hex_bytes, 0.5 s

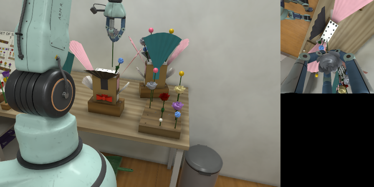R -100 228 933, 0 100 -1, 20 1 98, 6, tips 0 -14 146, 13 7 147, -4 2 147. Base. Camera 570, 3 47 88, 100 -7 0

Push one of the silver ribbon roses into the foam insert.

82F81A821800800800FF18008A379D7287807678E6781759800800800
